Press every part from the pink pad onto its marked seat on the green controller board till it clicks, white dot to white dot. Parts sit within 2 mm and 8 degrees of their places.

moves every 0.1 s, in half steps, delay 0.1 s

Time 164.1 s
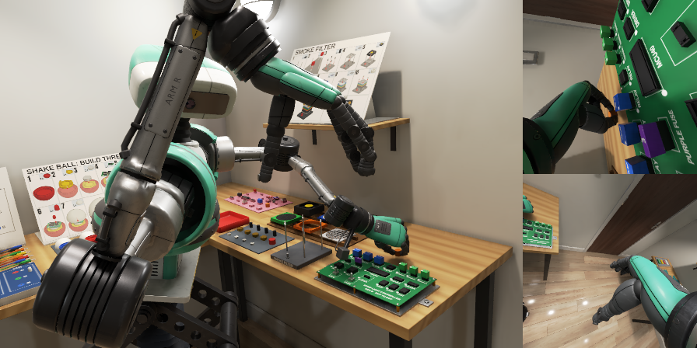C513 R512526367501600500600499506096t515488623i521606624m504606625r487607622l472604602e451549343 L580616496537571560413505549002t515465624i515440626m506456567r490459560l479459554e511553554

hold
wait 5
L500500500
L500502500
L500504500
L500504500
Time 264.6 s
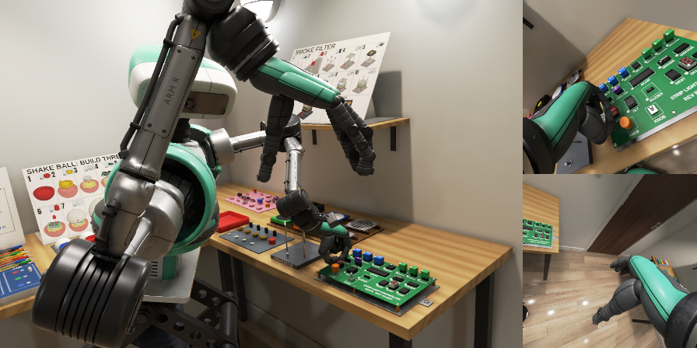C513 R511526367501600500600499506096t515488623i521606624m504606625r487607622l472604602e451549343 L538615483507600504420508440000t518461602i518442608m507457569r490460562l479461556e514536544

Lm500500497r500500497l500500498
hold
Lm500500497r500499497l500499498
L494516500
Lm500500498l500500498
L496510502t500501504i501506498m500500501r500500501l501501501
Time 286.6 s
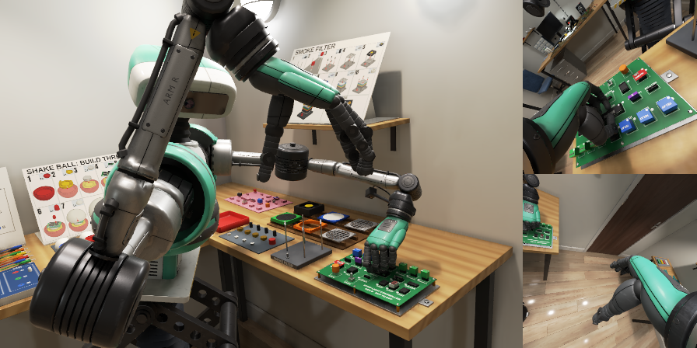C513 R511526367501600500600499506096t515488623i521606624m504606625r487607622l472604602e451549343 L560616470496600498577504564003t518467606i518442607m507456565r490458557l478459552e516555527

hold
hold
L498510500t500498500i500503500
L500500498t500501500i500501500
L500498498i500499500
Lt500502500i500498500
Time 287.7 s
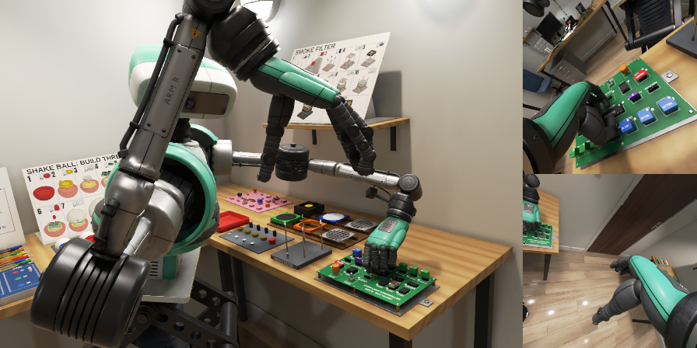C513 R511526367501600500600499506096t515488623i521606624m504606625r487607622l472604602e451549343 L560616470496600498577504564008t518470606i518437607m507457569r490459560l478459554e516555527

L500488500r500500502l501502503
L500476502r500500502l501501503
L498462502r500500502
L496442502502496500500m500500501r500500502l500500501e500466524
L492432506502488498500t500503500i500497500r500500502e502458540
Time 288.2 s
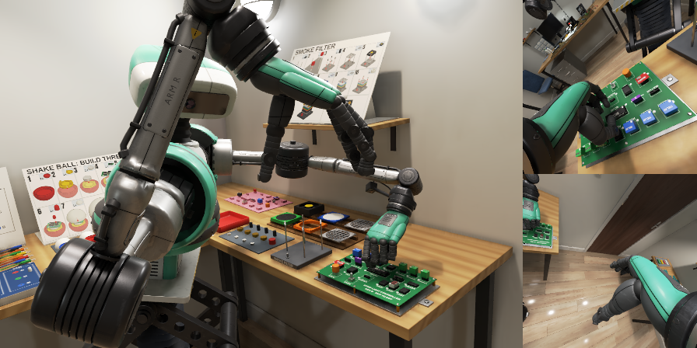C513 R512526367501600500600499506096t515488623i521606624m504606625r487607622l472604602e451549343 L560610470496600498576504564008t518470606i518436607m507457573r490459564l479461559e516550530

L484450516502472500500t500504500i500496500e490468576
L474474528502454500500r500501501e482480604
L472492536502444500500e470486614
L476496540500440500500e462486608
L482498544500438502500e456482596
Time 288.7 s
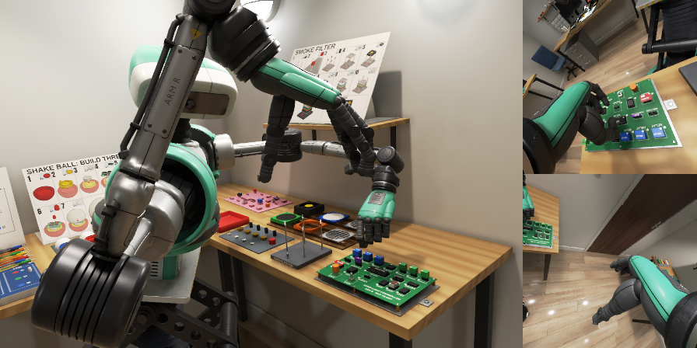C513 R512526367501600500600499506096t515488623i521606624m504606625r487607622l472604602e451549343 L556601475497600500553501585014t518474606i518433607m507457574r490460566l479461559e513545550

L486500548500438502500
L490498552502438500500
L494500558502440500500
L500498564502440500500
L502498570502440500500e442478558
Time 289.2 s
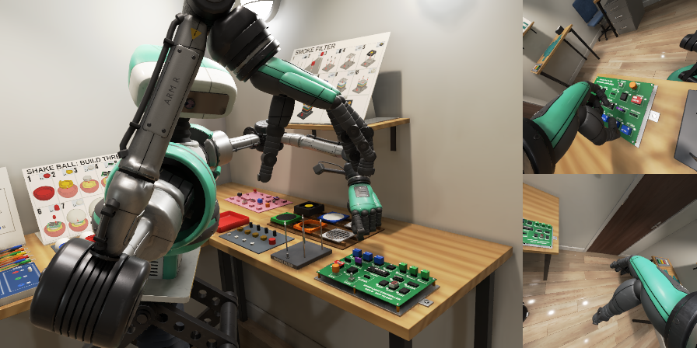C513 R511526367501600500600499506096t515488623i521606624m504606625r487607622l472604602e451549343 L553600489498600500497500600014t518474606i518433607m507457574r490460566l479461559e500540573

L500498582502442500500e434474556
L496500596502446500500e424486558
L482500612502452498500e406498562
L461504620502460500500e394516560
L445498620500466500500e378526553
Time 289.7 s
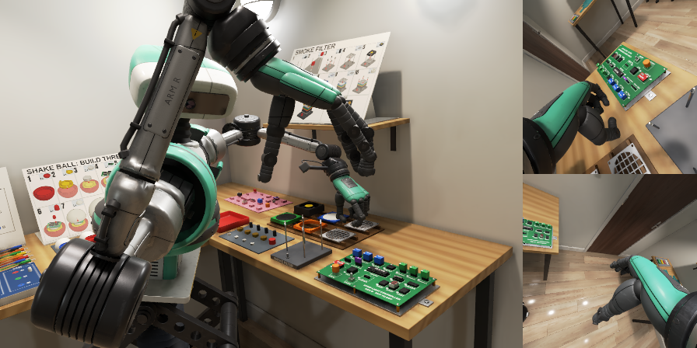C513 R512526367501600500600499506096t515488623i521606624m504606625r487607622l472604602e451549343 L551600517499600500444500583014t518474606i518432607m507457574r490460566l479461559e473537593

L431500618502468500500e364538543
L424498616502470500500
L418498614502470500500
L420498616504468502500e352558491
L423496620504468502500e366558473
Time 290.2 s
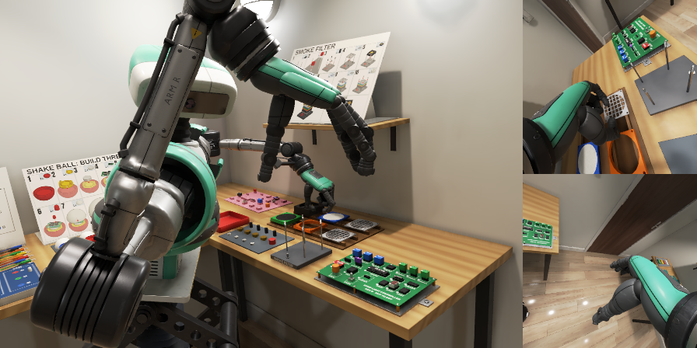C513 R511526367501600500600499506096t515488623i521606624m504606625r487607622l472604602e451549343 L531600549500600499421501562014t518474606i518432607m507457574r490460566l479461559e433551600

L431494626502466502500e382548463
L435492630502464502500e398540458
L437494632502462502500e418528458
L439492634502460502500e434522460
L441492636502460502500e450516466
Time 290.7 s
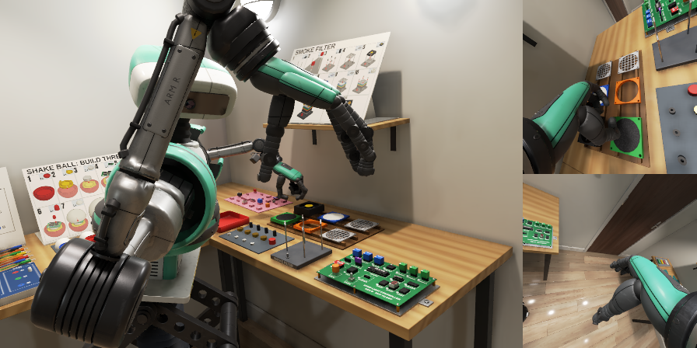C513 R511526367500600500600500506096t515488623i521606624m504606625r487607622l472604602e451549343 L513599584501600500405501531014t518474606i518432607m507457574r490460566l479461559e406561589

L441490636502458500500e464510472
L437496632502458500500e472508476
L435496628502458500500e476504480
L431500624502456500500e478500482
L429506618500456500500e484502486
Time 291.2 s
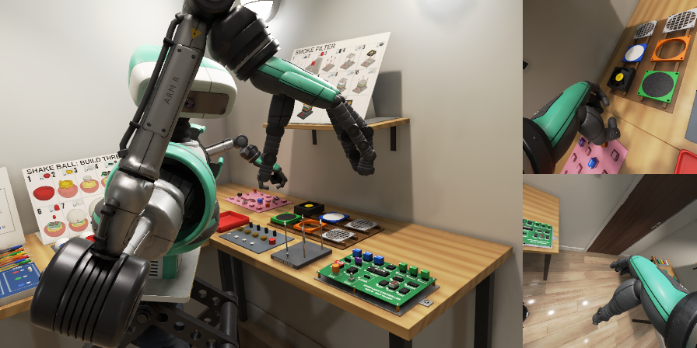C513 R511526367501600500600499506096t515488623i521606624m504606625r487607622l472604602e451549343 L497598619501600500400502491014t518474606i518432607m507457574r490460566l479461559e398564582

L426512612502456500500e486504486
L420522606502458500500
L416528598502458500500
L418536586502460500500
L440548562502472500500e498512494
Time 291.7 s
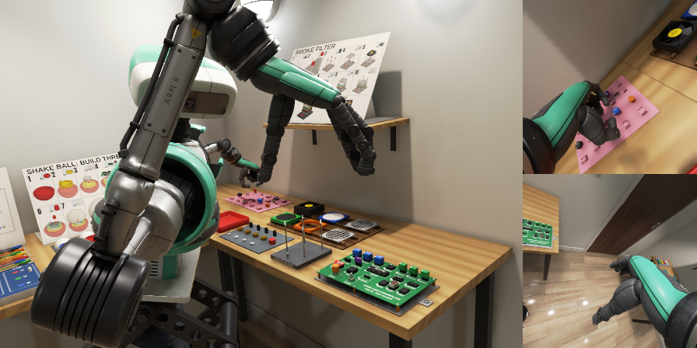C513 R511526367501600500600499506096t515488623i521606624m504606625r487607622l472604602e451549343 L478602645502600501410502456014t518474606i518432607m507457574r490460566l479461559e395565579

L468556538502486500500e504520496
L488548518502494500500
L496534506
L498518502
hold
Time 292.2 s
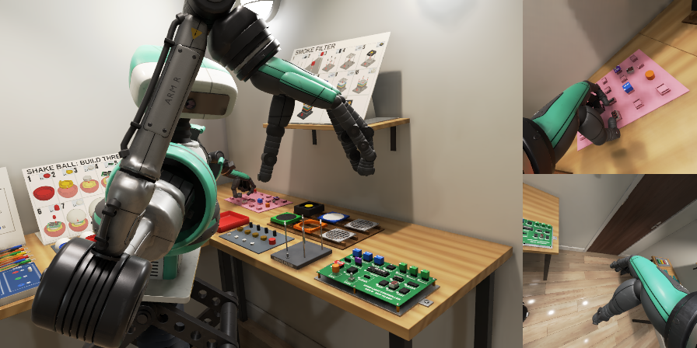C513 R511526367501600500600499506096t515488623i521606624m504606625r487607622l472604602e451549343 L470615654503600501418503443014t518474606i518432607m507457574r490460566l479461559e394568577

hold
hold
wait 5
L500508500
L498514502498502500500
L498516502
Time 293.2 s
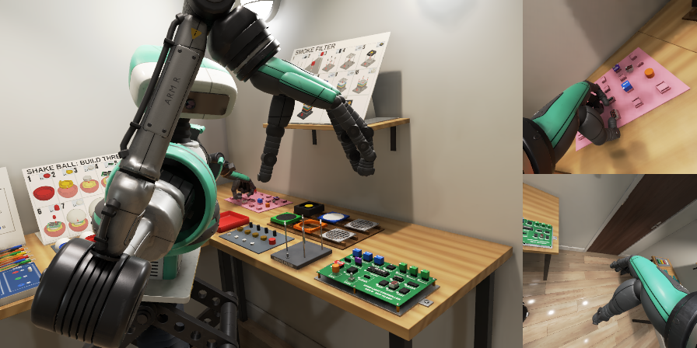C513 R511526367501600500600499506096t515488623i521606624m504606625r487607622l472604602e451549343 L469617655502600502417503444014t518474606i518432607m507457574r490460566l479461559e395568577

L500514500
L500508500
hold
L500500500
Lt500497500i500502500
Lt500495500i500505500
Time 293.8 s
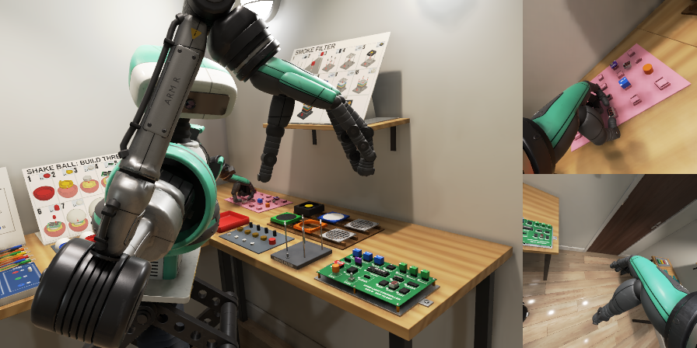C513 R511526367501600500600499506096t515488623i521606624m504606625r487607622l472604602e451549343 L469619655502600501417502444014t518474606i518433607m507457574r490460566l479461559e395569577

L500500500
Lt500497500i500505500
Li501505500
Lt500498500i501505500
Lt500501499i500501499
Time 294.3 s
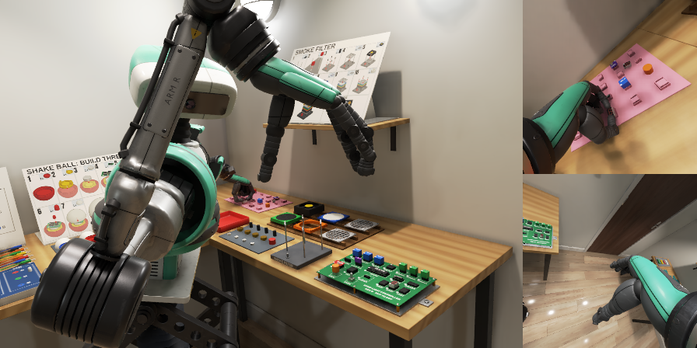C513 R511526367501600500600499506096t515488623i521606624m504606625r487607622l472604602e451549343 L469619655502600501417503444006t518469607i518439608m507457574r490460566l479461559e395569577

Lt500498498i500502498m500500498r500499498l500500498
Lm500500497r500500497l501500497
Lt500496499i500504499m500500497r500500497
Li501505499m500500497r500500497l501499497
Lm500500497r500500497
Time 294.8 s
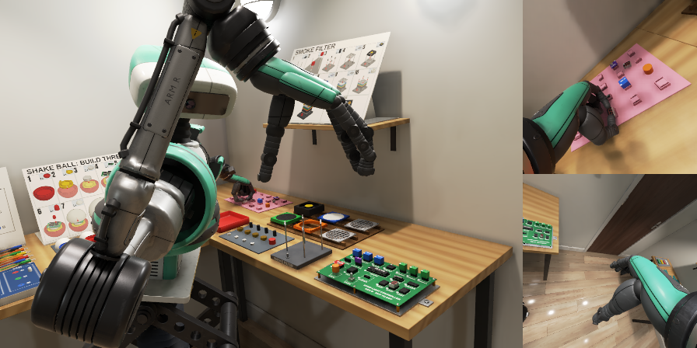C513 R511526367501600500600499506096t515488623i521606624m504606625r487607622l472604602e451549343 L469619655502600501417502444006t518469606i518439608m507457571r490460563l479461557e395569577

Lt500497498m500500497r500500497l500500498
Lm500500497r500500497l500500498
hold
Lm500500497r500499498l500499499
hold
L500498500
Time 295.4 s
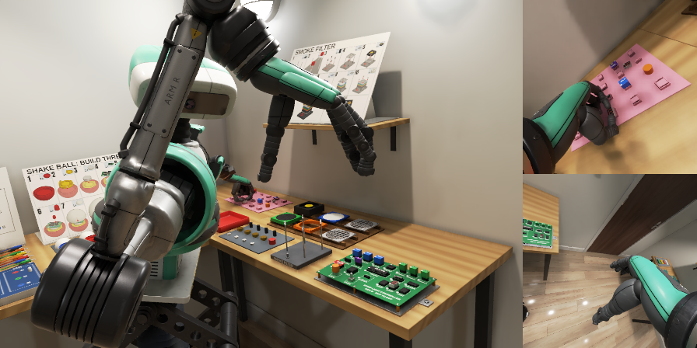C513 R511526367501600500600499506096t515488623i521606624m504606625r487607622l472604602e451549343 L469619655502600501417503444006t518469607i518439608m507456565r490459558l479460553e395569577

L500494500m500499499r499499499l500499499
L500482500
L500468500
L504446494
L508426488e494486500
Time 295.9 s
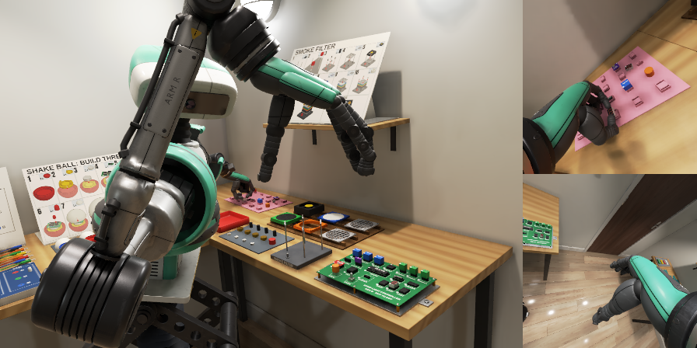C513 R511526367501600500600499506096t515488623i521606624m504606625r487607622l472604602e451549343 L469614655502600501417503444006t518469607i518439609m507456564r490458557l478459552e394566577

L524420462
L542424432500498500500
L554428414
L558432408e494486500
L560438404e502490506
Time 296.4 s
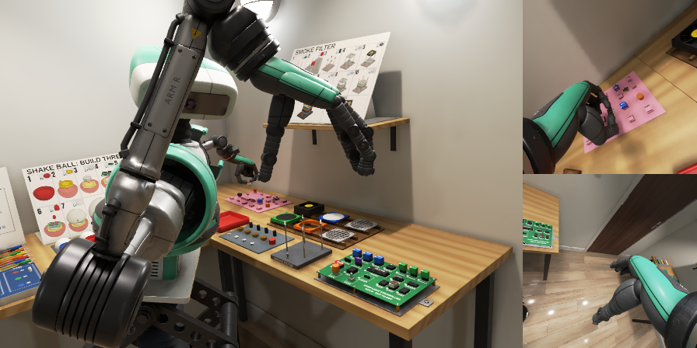C513 R511526367501600500600499506096t515488623i521606624m504606625r487607622l472604602e451549343 L479593639502600502418503443006t518469607i518439609m507456564r490458557l478459552e391562576

L564446402498498500500e510490514
L568464398e518486522
L572484396e526488528
L580494398e540482540
L584498402500498500500e554478550
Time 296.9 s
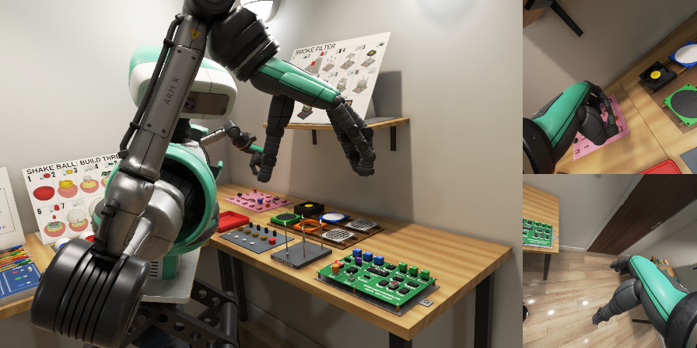C513 R511526367501600500600499506096t515488623i521606624m504606625r487607622l472604602e451549343 L497583611502600502418503442006t518469607i518439609m507456564r490458557l478459552e397558583

L588500406e572472558
L590502406498500500500e592472560
L590498404e604472558
L584500402498498498500
L578500398t500498499i501505497r500499500
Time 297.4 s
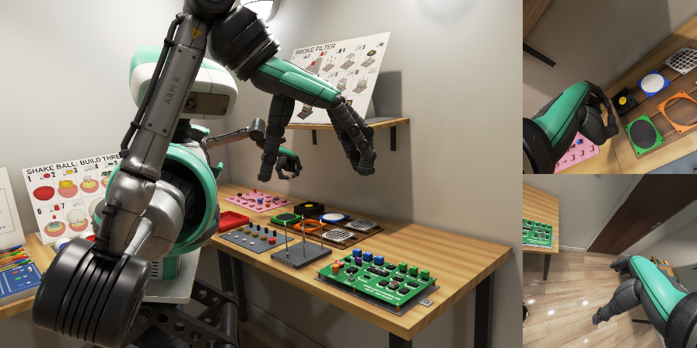C513 R512526367501600500600499506096t515488623i521606624m504606625r487607622l472604602e451549343 L519583587502600501419502442006t518468607i518439609m507456564r490458557l478459552e417552595

L572500394
L564500388
L558498384500498500500
L551498380
L543500378e636470465
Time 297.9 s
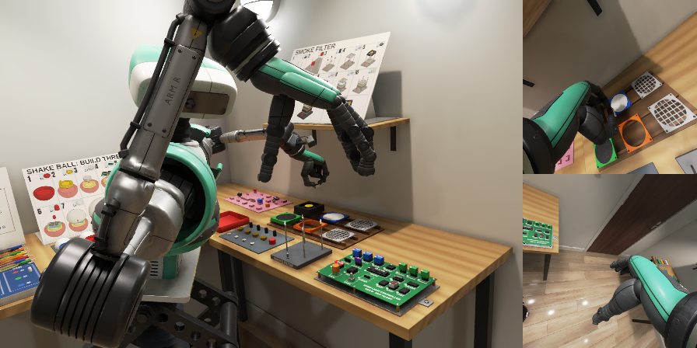C513 R512526367501600500600499506096t515488623i521606624m504606625r487607622l472604602e451549343 L538583558503600501420503440006t518469607i519439608m507456564r490458557l478459552e453542600

L539500376e632466447
L539498376500498500500
L539498374
L537502374e608486412
L535500374500500498500e596482400
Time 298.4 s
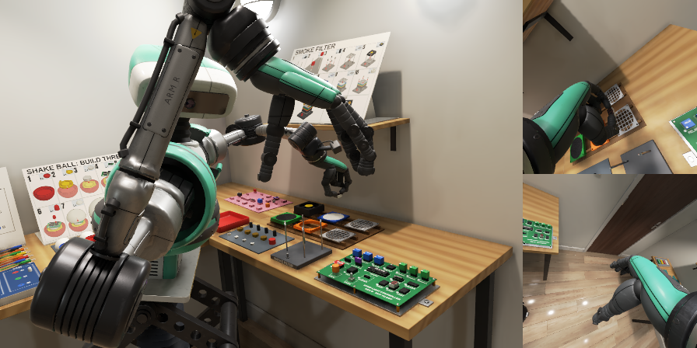C513 R511526367501600500600499506096t515488623i521606624m504606625r487607622l472604602e451549343 L549583523502600502421503439006t518469607i519439608m507456564r490458557l478459552e489535584

L533498374
L531498374e572494386
L529504374498498500500e557478382
L531516376e545484380
L531530380e537506378
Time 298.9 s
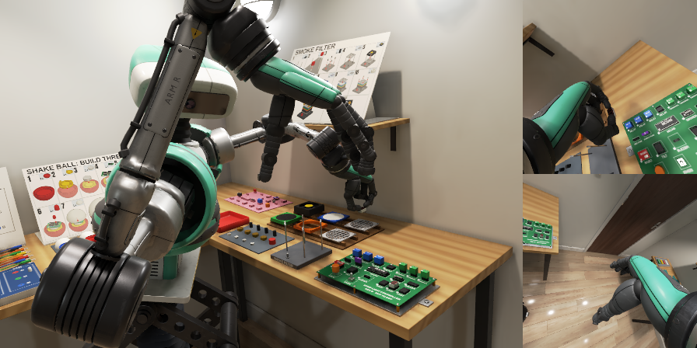C513 R512526367501600500600499506096t515488623i521606624m504606625r487607622l472604602e451549343 L557584489502600502422503438006t518469607i519439608m507456564r490458557l478459552e510531553

L530544384e526524384
L530554388498500498500
L530558392e508562384
L528562398e498580386
L518568430498500498500e492572418
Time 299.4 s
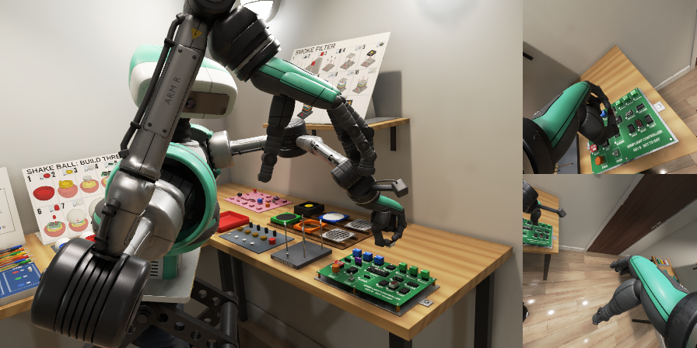C513 R512526367501600500600499506096t515488623i521606624m504606625r487607622l472604602e451549343 L565596457502600502422503437006t518469607i519439608m507456564r490458557l478459552e516539520

L510570466e490564458
L506556492e494548488
L502540502500500498500
L500522504
hold
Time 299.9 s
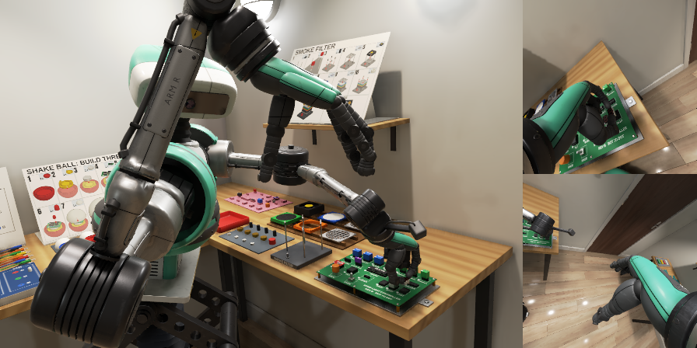C513 R511526367501600500600499506096t515488623i521606624m504606625r487607622l472604602e451549343 L568611447503600502423503437006t518469607i519439608m507456564r490458557l478459552e513554508

hold
hold
hold
hold
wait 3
L500502500496500502500
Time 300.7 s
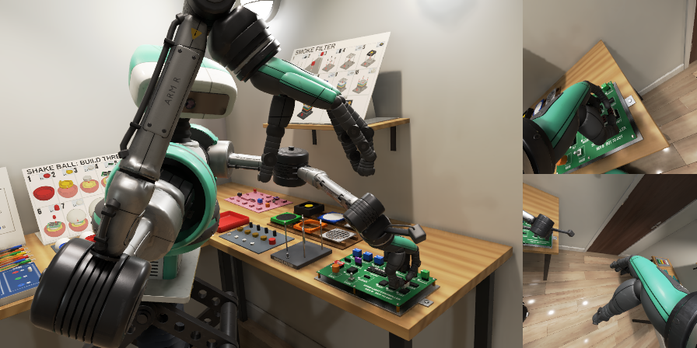C513 R511526367501600500600499506096t515488623i521606624m504606625r487607622l472604602e451549343 L568612447503600502423504437006t518469607i519439608m507456564r490458557l478459552e513554508

L500506502492500502500
L500508502
L500506500
L500506500
L500506500
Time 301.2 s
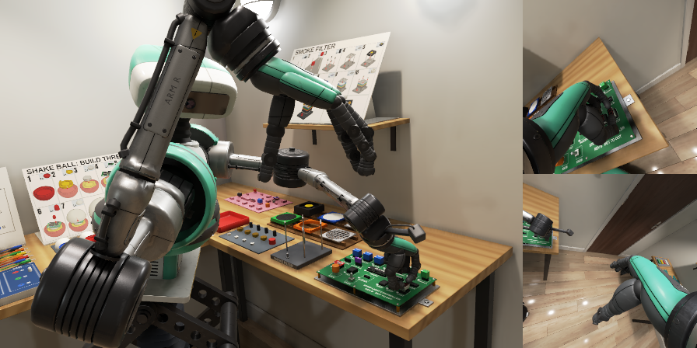C513 R511526367501600500600499506096t515488623i521606624m504606625r487607622l472604602e451549343 L568614447502600498422501437006t518469607i519439608m507456564r490458557l478459552e514555510

hold
hold
L500500500
hold
hold
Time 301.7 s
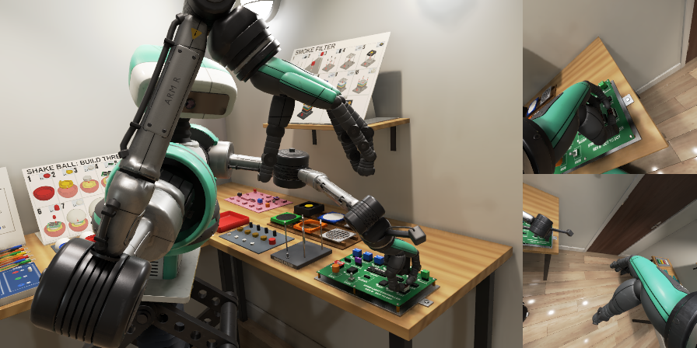C513 R511526367501600500600499506096t515488623i521606624m504606625r487607622l472604602e451549343 L568615447502600498422501437006t518469607i519439608m507456564r490458557l478459552e513556510

L500502500t501495497i501506496
L498504500t501494497i501507496r500500499
L498508500m500500499l500500499
L500512502r500499499
L498516502t500494497e498520502
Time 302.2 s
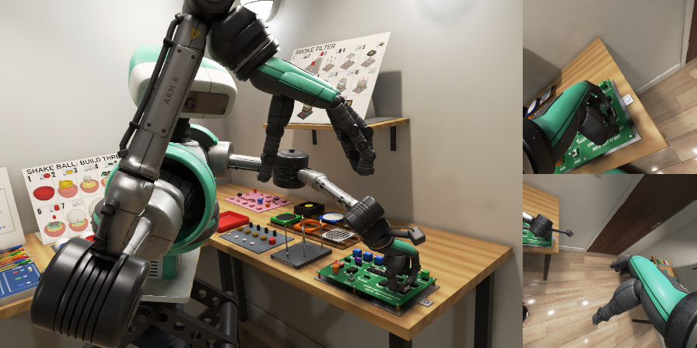C513 R511526367501600500600499506096t515488623i521606624m504606625r487607622l472604602e451549343 L568615447503600498422501437006t519469607i518439607m507455564r490458557l478458551e513556510

L498518502e496526502
L500520500
L500520502
L498520502
hold
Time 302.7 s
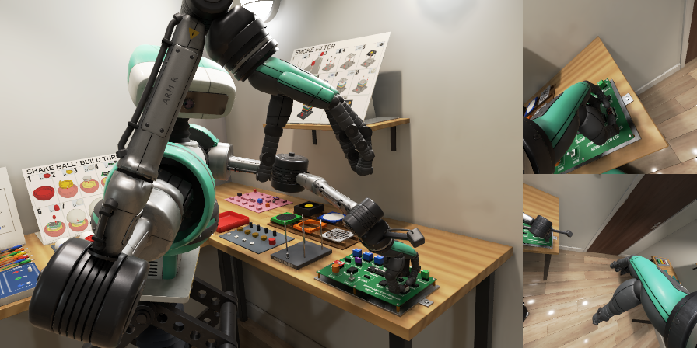C513 R511526367501600500600499506096t515488623i521606624m504606625r487607622l472604602e451549343 L568616447503600498422501437006t519468606i518438606m507456563r490457556l478459551e513559510

hold
hold
L500506500t500496499i501506499
L502500500t500499500i500502500
L502498500t500501500i500499500
Lt500502500
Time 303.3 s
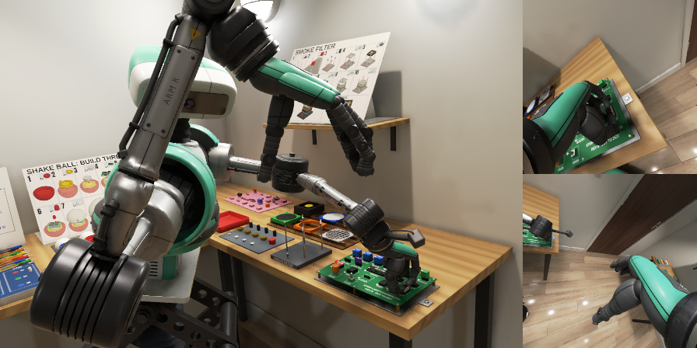C513 R511526367501600500600499506096t515488623i521606624m504606625r487607622l472604602e451549343 L568616447502600498422501437006t519469606i518438607m507456563r490457556l478459551e513559510

Lt500503500i500497499
Li500497500
hold
Lt499501500i499499501m500501504r500502503l500501503
L500494500i499499501m500500506r500501503
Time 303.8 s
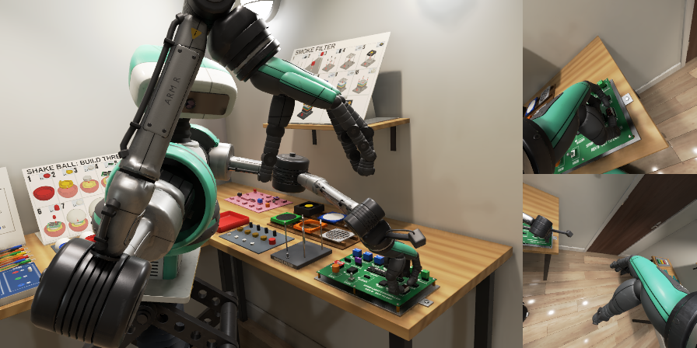C513 R511526367501600500600499506096t515488623i521606624m504606625r487607622l472604602e451549343 L568616447502600499422501437011t519472606i518435607m507456563r490457556l478459551e513559510

L500488500m500500506r500502507l501502504
L500478500m499500506l501501504
L498466500t499500500m499501505r500500503
L498446506r500500502l500500503
L498432518502500498500t499502500i499497500m500500502r500500502
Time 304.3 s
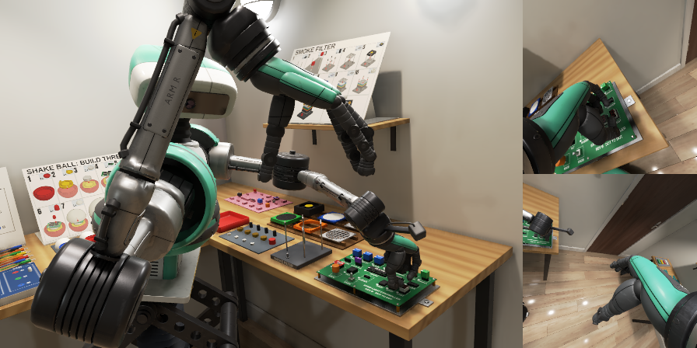C513 R511526367501600500600499506096t515488623i521606624m504606625r487607622l472604602e451549343 L568610447502600498422501437012t518472606i517434607m506457573r490459564l478461557e514556511

L490444560502506498500e514472572
L482468606502512500500i500498500l501500501e511482624
L477484634502512500500e497492648
L475490642502510500500e481494648
L473490642502506500500e465494644
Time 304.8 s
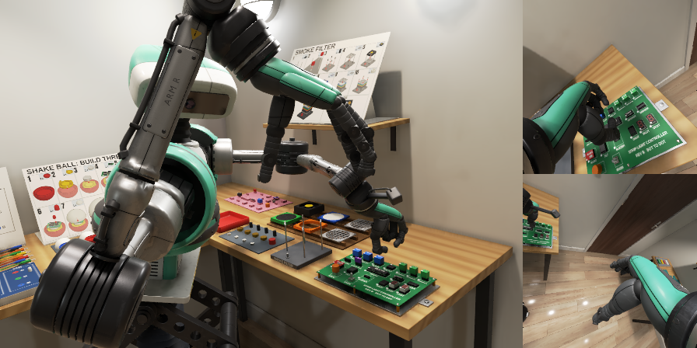C513 R512526367501600500600499506096t515488623i521606624m504606625r487607622l472604602e451549343 L565600467504600499419503442015t517474606i517431608m506457574r490459566l479461559e516551534

L471492640e453494634
L471492638502496500500e441492622
L469492638502492500500e434492608
L467490636502488500500e426492598
L463492632502484500500e418494590
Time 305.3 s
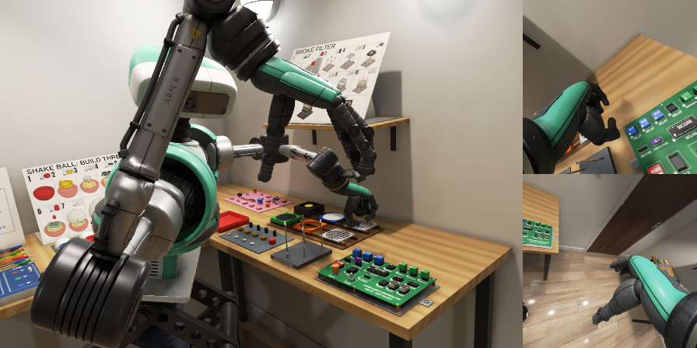C513 R511526367501600500600499506096t515488623i521606624m504606625r487607622l472604602e451549343 L557597509506600500419505441015t517474606i517431608m506457574r490459566l479461559e498549575

L457490628502480500500e412492582
L449490626502478500500e404492574
L443492624500476500500e396492564
L441494622500476500500
L439498620502476500500
